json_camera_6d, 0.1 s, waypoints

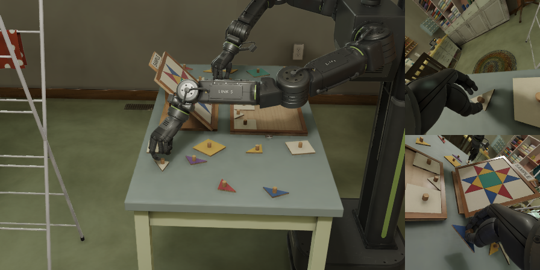R 78 -201 1899, 0 87 48, -71 34 -61, 6, tips 13 30 104, 20 48 105, 6 50 105, -8 34 53, -18 34 48. L -119 55 1475, -1 87 49, 75 -32 58, 25, tips 12 -20 105, 20 -58 106, 5 -58 105, -8 -34 55, -18 -33 49. Base. Camera 797, 0 -88 -48
{"right": {"position": [0.078, -0.201, 1.899], "rotation": [0.700, 0.346, -0.624, -0.714, 0.339, -0.613], "gripper": 0.006, "thumb": [0.013, 0.030, 0.104], "index": [0.020, 0.048, 0.105], "middle": [0.006, 0.050, 0.105], "ring": [-0.008, 0.034, 0.053], "little": [-0.018, 0.034, 0.048]}, "left": {"position": [-0.119, 0.055, 1.475], "rotation": [-0.660, -0.369, 0.654, 0.751, -0.317, 0.580], "gripper": 0.025, "thumb": [0.012, -0.020, 0.105], "index": [0.020, -0.058, 0.106], "middle": [0.005, -0.058, 0.105], "ring": [-0.008, -0.034, 0.055], "little": [-0.018, -0.033, 0.049]}, "base": [0.000, 0.000, 0.000]}

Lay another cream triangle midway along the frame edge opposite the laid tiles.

{"right": {"position": [0.130, -0.153, 1.809], "rotation": [0.986, 0.084, -0.147, -0.169, 0.475, -0.863], "gripper": 0.002, "thumb": [0.013, 0.033, 0.103], "index": [0.020, 0.047, 0.105], "middle": [0.006, 0.049, 0.104], "ring": [-0.008, 0.034, 0.053], "little": [-0.018, 0.034, 0.048]}, "left": {"position": [-0.119, 0.056, 1.475], "rotation": [-0.655, -0.372, 0.658, 0.756, -0.312, 0.575], "gripper": 0.025, "thumb": [0.012, -0.020, 0.105], "index": [0.020, -0.058, 0.105], "middle": [0.005, -0.058, 0.105], "ring": [-0.008, -0.034, 0.055], "little": [-0.018, -0.033, 0.049]}, "base": [0.000, 0.000, 0.001]}
